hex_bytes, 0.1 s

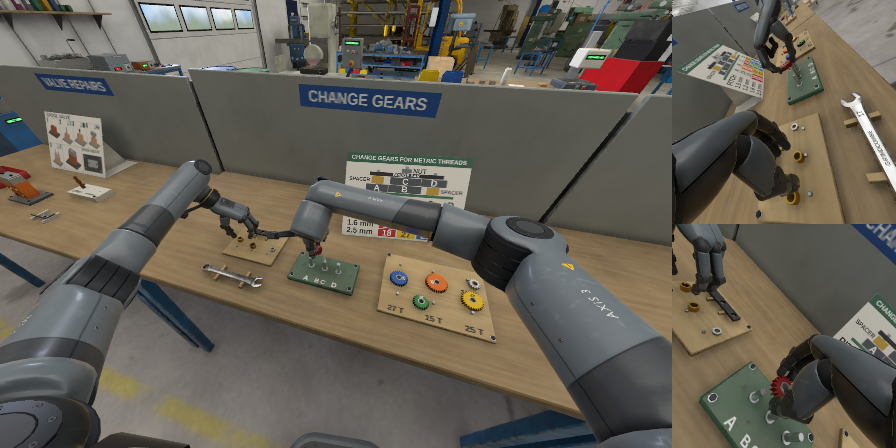R -67 503 452, 0 100 0, 1 0 100, 31, tips 17 22 124, 25 68 124, 6 71 125, -14 42 56. L -315 529 535, -1 100 -1, -99 -1 -11, 36, tips 17 -20 124, 26 -73 125, 6 -73 124, -13 -40 67. Base. Head 7 42. Camera 602, 0 67 74, 100 0 0

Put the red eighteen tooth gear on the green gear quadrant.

8287FD831800800800D358008008008008008008008008008008008008008008008008008009E2800800800800800800800800800800800800800800800800800
